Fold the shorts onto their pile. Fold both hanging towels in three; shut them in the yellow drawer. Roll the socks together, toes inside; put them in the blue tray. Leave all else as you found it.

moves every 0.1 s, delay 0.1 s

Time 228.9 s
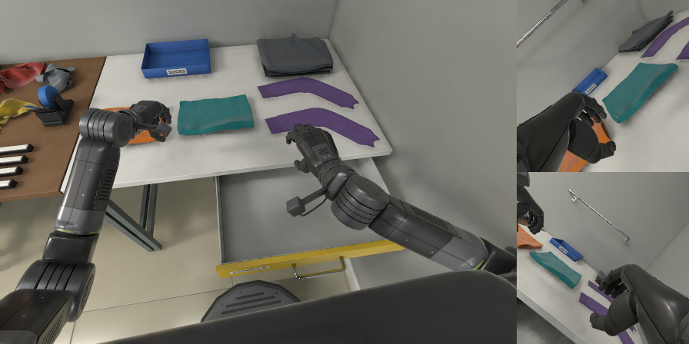C556 R524616342481581556474441576042t515519624i521575625m504575625r488575622l473577609e612607266 L434628373502597526491526404042t515482625i521425625m504425625r487424622l473422609e415616266 E490556

hold
R499498500
R498496502502500502500
R497492505504500504500
R496488508506501505500
R495484511508501507500e494504501
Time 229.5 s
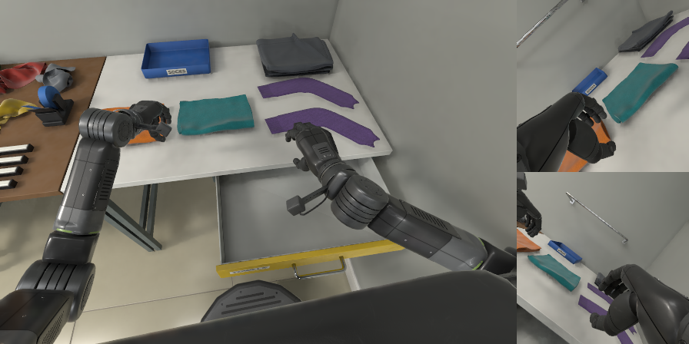C556 R524614343479579558476438575042t515519624i521575625m504575625r488575622l473577609e612608266 L434628373502597526491526404042t515482625i521425625m504425625r487424622l473422609e415616266 E490556

R493480513510501509500e494504503
R491477513512500510500e494504504
R490473513513499511500e492506504
R488470512515497511500e491507504
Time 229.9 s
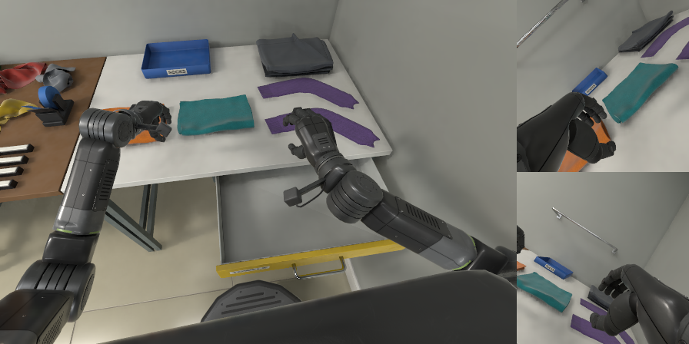C556 R521606349470566569485426565042t515519624i521575625m504575625r488575622l473577609e609610267 L434629373502597526491526404042t515482625i521425625m504425625r487424622l473422609e415616266 E490556

R486469510516496511500e490507504
R484469507516494511500e489507505
R482469504516492510500e488507506
R480472502516490508500e487508506
